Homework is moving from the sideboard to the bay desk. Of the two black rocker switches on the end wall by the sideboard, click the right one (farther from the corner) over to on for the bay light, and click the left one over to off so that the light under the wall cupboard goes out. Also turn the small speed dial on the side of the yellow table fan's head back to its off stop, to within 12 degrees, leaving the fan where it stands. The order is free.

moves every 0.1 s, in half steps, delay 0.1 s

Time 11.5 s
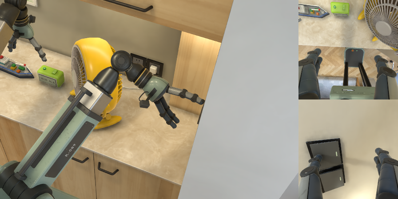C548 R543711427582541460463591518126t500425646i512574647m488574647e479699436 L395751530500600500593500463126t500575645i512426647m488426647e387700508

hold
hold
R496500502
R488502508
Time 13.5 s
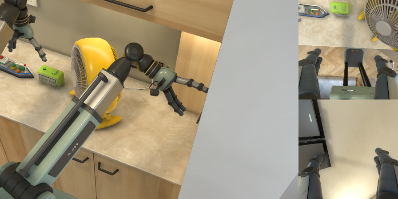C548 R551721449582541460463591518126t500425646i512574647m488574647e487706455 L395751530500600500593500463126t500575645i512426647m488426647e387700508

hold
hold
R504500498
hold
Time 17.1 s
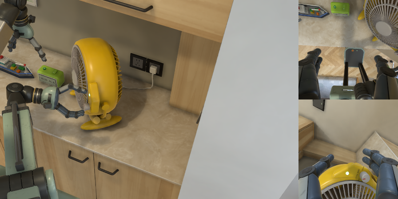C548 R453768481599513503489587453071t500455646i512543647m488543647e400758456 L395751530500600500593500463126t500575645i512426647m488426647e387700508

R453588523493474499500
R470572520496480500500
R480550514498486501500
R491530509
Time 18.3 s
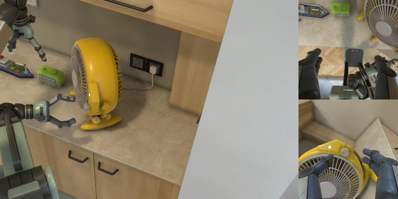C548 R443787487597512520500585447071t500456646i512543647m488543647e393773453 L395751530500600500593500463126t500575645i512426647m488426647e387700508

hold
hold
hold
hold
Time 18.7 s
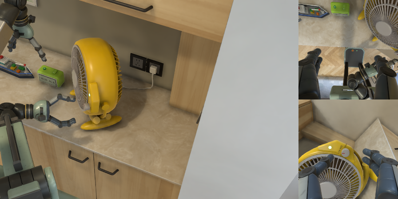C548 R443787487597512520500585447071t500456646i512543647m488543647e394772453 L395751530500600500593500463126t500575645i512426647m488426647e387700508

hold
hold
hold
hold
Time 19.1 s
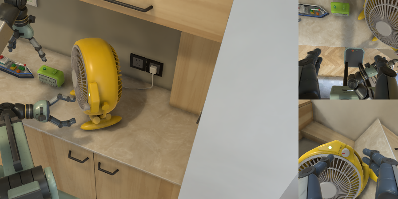C548 R443787487597512520500585447071t500456646i512543647m488543647e394772453 L395751530500600500593500463126t500575645i512426647m488426647e387700508

hold
hold
hold
hold
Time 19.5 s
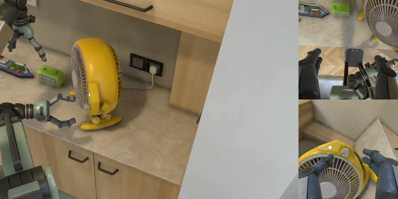C548 R443787487597512520500585447071t500456646i512543647m488543647e394772453 L395751530500600500593500463126t500575645i512426647m488426647e387700508

hold
hold
hold
hold
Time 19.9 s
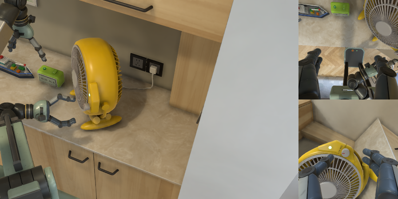C548 R443787487597512520500585447071t500456646i512543647m488543647e394772453 L395751530500600500593500463126t500575645i512426647m488426647e387700508

hold
hold
hold
hold
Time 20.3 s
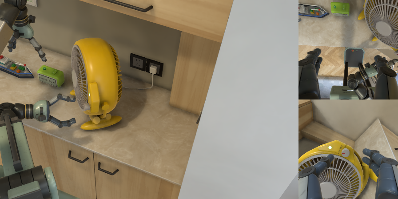C548 R443787487597512520500585447071t500456646i512543647m488543647e394772453 L395751530500600500593500463126t500575645i512426647m488426647e387700508

hold
hold
hold
hold
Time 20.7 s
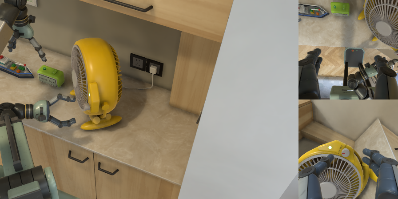C548 R443787487597512520500585447071t500456646i512543647m488543647e394772453 L395751530500600500593500463126t500575645i512426647m488426647e387700508

hold
hold
hold
hold
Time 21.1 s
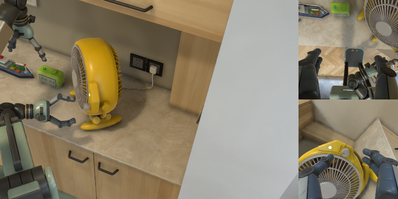C548 R443787487597512520500585447071t500456646i512543647m488543647e394772453 L395751530500600500593500463126t500575645i512426647m488426647e387700508

hold
hold
hold
hold
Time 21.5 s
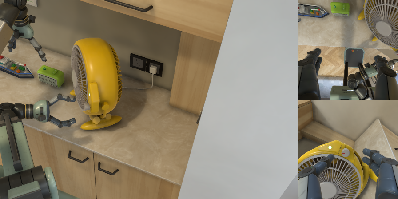C548 R443787487597512520500585447071t500456646i512543647m488543647e394772453 L395751530500600500593500463126t500575645i512426647m488426647e387700508

hold
hold
hold
hold
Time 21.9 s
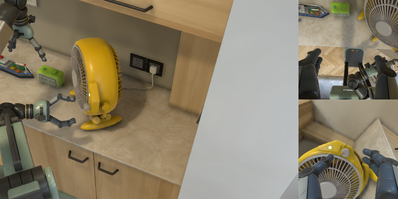C548 R443787487597512520500585447071t500456646i512543647m488543647e394772453 L395751530500600500593500463126t500575645i512426647m488426647e387700508

hold
hold
hold
hold
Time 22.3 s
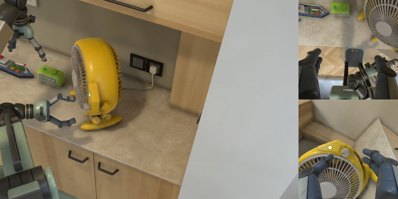C548 R443787487597512520500585447071t500456646i512543647m488543647e394772453 L395751530500600500593500463126t500575645i512426647m488426647e387700508

hold
hold
hold
hold
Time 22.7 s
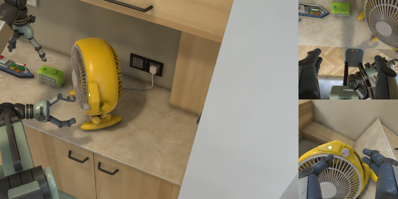C548 R443787487597512520500585447071t500456646i512543647m488543647e394772453 L395751530500600500593500463126t500575645i512426647m488426647e387700508

hold
hold
hold
hold
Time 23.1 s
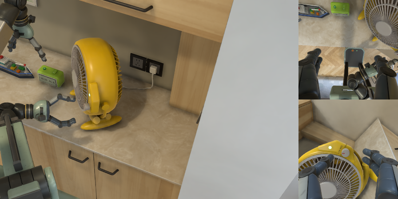C548 R443787487597512520500585447071t500456646i512543647m488543647e394772453 L395751530500600500593500463126t500575645i512426647m488426647e387700508

hold
hold
hold
hold
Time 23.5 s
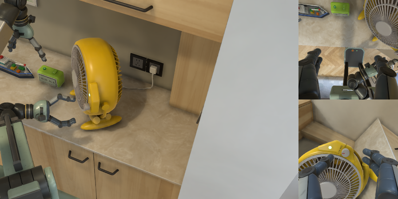C548 R443787487597512520500585447071t500456646i512543647m488543647e394772453 L395751530500600500593500463126t500575645i512426647m488426647e387700508

hold
hold
hold
hold
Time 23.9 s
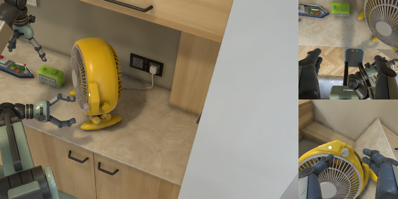C548 R443787487597512520500585447071t500456646i512543647m488543647e394772453 L395751530500600500593500463126t500575645i512426647m488426647e387700508

hold
hold
hold
hold
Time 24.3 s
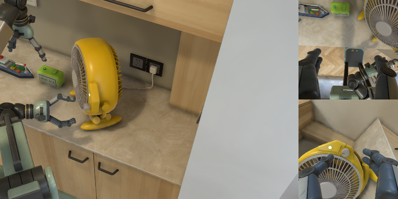C548 R443787487597512520500585447071t500456646i512543647m488543647e394772453 L395751530500600500593500463126t500575645i512426647m488426647e387700508

hold
hold
hold
hold
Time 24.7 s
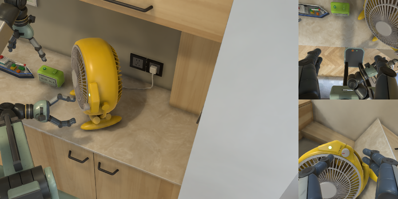C548 R443787487597512520500585447071t500456646i512543647m488543647e394772453 L395751530500600500593500463126t500575645i512426647m488426647e387700508

hold
hold
hold
hold
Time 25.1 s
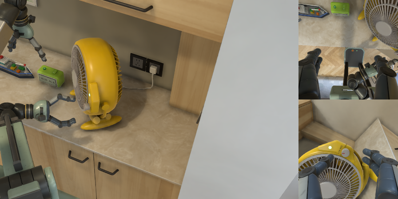C548 R443787487597512520500585447071t500456646i512543647m488543647e394772453 L395751530500600500593500463126t500575645i512426647m488426647e387700508

hold
hold
hold
hold
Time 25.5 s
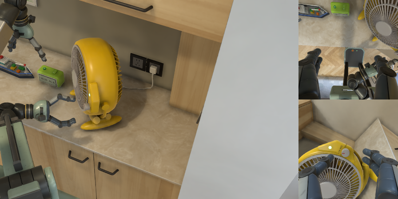C548 R443787487597512520500585447071t500456646i512543647m488543647e394772453 L395751530500600500593500463126t500575645i512426647m488426647e387700508

hold
hold
R506498504t500502500i500498500m500498500
R513498509t500505500i500495500m500495500
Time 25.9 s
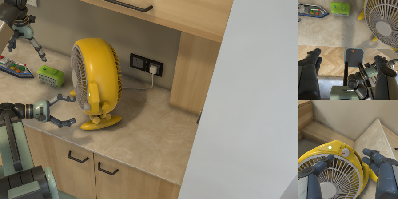C548 R443787487597512520500585447071t500456646i512543647m488543647e394772453 L395751530500600500593500463126t500575645i512426647m488426647e387700508

R525498514
R534500519t500505500i500495500m500495500
R538500521498498501500t500505500i500495500m500495500
R540500522t500505500i500495500m500495500
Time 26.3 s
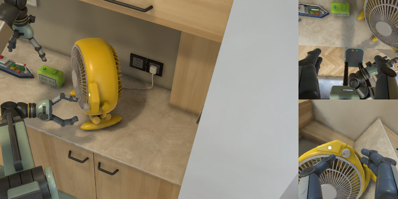C548 R446787489597512520500585447061t500460646i512539647m488539647e396772454 L395751530500600500593500463126t500575645i512426647m488426647e387700508

R537498520t500505500i500495500m500495500
R531498518t500505500i500495500m500495500
R525498514501500502500t500505500i500495500m500495500
R519498511t500505500i500495500m500495500
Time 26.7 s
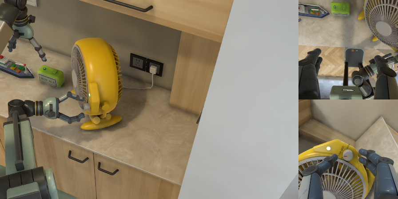C548 R452787492597513521500585447050t500466646i512533647m488533647e400772457 L395751530500600500593500463126t500575645i512426647m488426647e387700508

R513498507t500505500i500494500m500494500
Rt500505500i500494500m500494500
Rt500506500i500494500m500494500
Rt500506500i500494500m500494500
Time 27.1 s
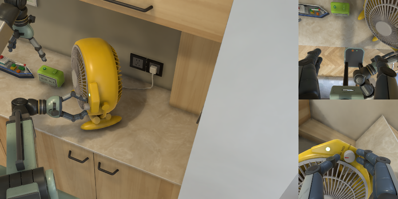C548 R454787493597514521499585447037t500472646i512527647m488527647e402772458 L395751530500600500593500463126t500575645i512426647m488426647e387700508

Rt500505500i500494500m500494500
Rt500506500i500494500m500494500
Rt500505500i500494500m500499500
Rt500505500i500499499m500500499
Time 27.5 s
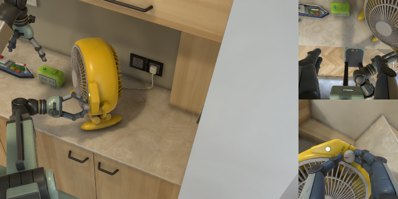C548 R454787493597514521499585447025t500479646i512521647m488522647e402772458 L395751530500600500593500463126t500575645i512426647m488426647e387700508

R502498499495500498500t500502499i500497499m500496499
R502500499488500495500t500505498i500494498m500492498
R502500499478498491500t500507497i500491497m500490497
R500500500469496487500
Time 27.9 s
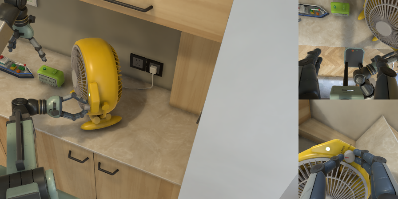C548 R454787493597513520500584445022t500481646i512520647m488521647e402772458 L395751530500600500593500463126t500575645i512426647m488426647e387700508

R500500500462494486500t500508497i500493498m500492498
R500500500458494483500
R500500500458494483500
R500500500458494483500
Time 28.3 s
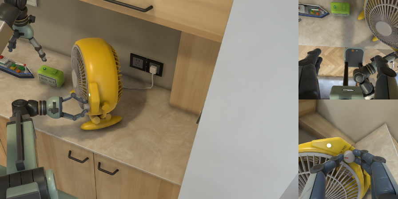C548 R454787493597510521507572431021t500482645i512518647m488520647e402774458 L395751530500600500593500463126t500575645i512426647m488426647e387700508

R502500499456494484500t500509497
R502500499456494484500
R501500497456494484500
R501500497458494483500
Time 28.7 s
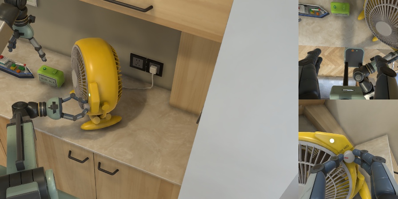C548 R454787494597506522516553417021t500481646i512518647m488520647e402776457 L395751530500600500593500463126t500575645i512426647m488426647e387700508

R501500497458494483500
R501500497458496483500
R501500497461496484500
R501500497467496487500
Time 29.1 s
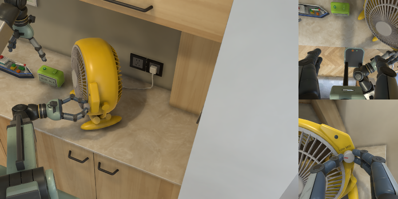C548 R454787494597503524522531407021t500481646i512518647m488520647e402777456 L395751530500600500593500463126t500575645i512426647m488426647e387700508

R501500497478498491500
hold
hold
hold
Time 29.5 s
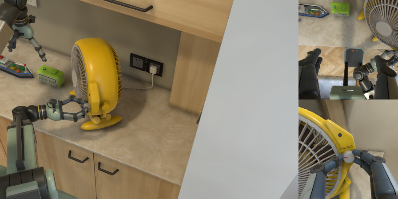C548 R454787494597501526525515405020t500481646i512518647m488519647e402778455 L395751530500600500593500463126t500575645i512426647m488426647e387700508

hold
Ri500495498m500494498
R501498497t500504498i500498499m500497499
Rt500499500i500501500m500501500
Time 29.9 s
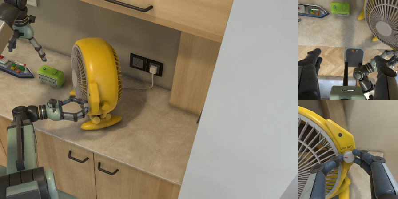C548 R454787494597500526525515404020t500481646i512518647m488519647e402779456 L395751530500600500593500463126t500575645i512426647m488426647e387700508

Rt500498500i500502500m500503500
R498498496t500496500i500505500m500505500
R494496496t500489500i500511500m500511500
R486496494t500476499i500522500m500521500
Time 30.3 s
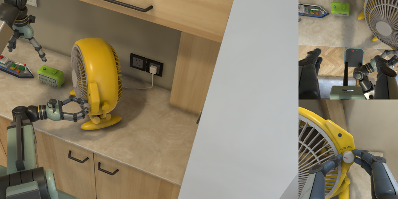C548 R454787493597500525525515404026t500478646i512520646m488522647e402778455 L395751530500600500593500463126t500575645i512426647m488426647e387700508

R475494490t500480499i500521500m500519500
R466494486
R455492482t500496500
R445492478
